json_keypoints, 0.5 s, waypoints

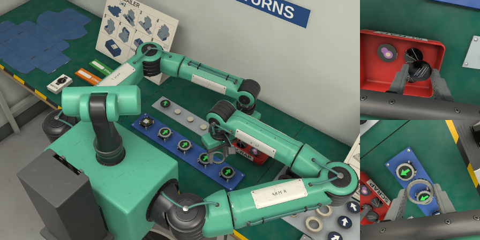R 378 -145 134, 0 0 -100, -91 40 0, 49. L 575 -122 64, 0 1 -100, 4 100 1, 42. Base. Camera -328 -562 1226, 52 42 -74, 62 -78 -2
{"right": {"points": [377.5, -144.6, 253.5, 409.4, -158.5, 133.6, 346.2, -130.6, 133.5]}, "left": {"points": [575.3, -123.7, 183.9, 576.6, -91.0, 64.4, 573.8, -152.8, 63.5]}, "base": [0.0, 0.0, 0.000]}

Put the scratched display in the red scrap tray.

{"right": {"points": [377.5, -144.9, 253.6, 405.0, -156.8, 133.7, 350.6, -132.9, 133.5]}, "left": {"points": [610.0, -198.9, 184.8, 612.3, -168.8, 65.1, 609.7, -226.7, 64.5]}, "base": [0.0, 0.1, 0.000]}
